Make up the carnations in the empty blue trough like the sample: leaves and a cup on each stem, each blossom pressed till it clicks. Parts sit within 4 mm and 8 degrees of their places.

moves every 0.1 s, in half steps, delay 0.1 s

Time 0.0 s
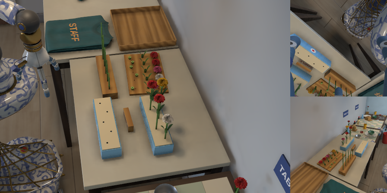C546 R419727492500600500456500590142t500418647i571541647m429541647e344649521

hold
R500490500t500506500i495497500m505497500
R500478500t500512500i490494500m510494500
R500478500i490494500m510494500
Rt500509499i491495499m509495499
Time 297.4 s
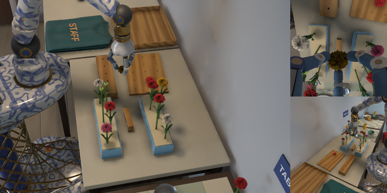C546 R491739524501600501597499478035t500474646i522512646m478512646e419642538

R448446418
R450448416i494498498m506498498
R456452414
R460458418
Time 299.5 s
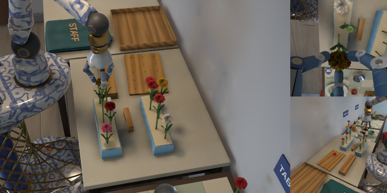C546 R473730496500600500597500478036t500474647i523513646m478513646e406639532

hold
Rt500505498m505496498
R500500498
R502502496
hold
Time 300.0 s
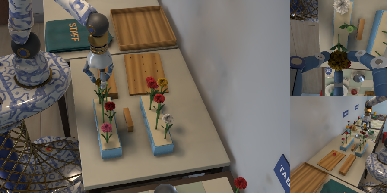C546 R473730495500600500597500478037t500474646i523513646m477513646e406639532

R500504498
R500504498
R500504498
R500504500
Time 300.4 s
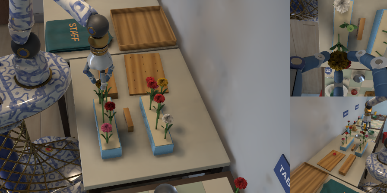C546 R473731495500600500597500478037t500474646i523513646m477513646e407639532

R500504502
R500504502
R500506500
R500506500
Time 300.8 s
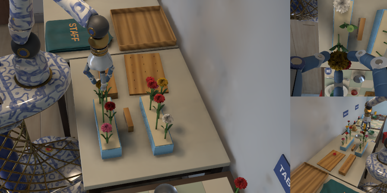C546 R473732495500600500597500478037t500474646i523513646m477513646e407639532

R500504500
hold
hold
R500502500t500507498i492496498m508496498
R500506500t500511496i487493495m513493495
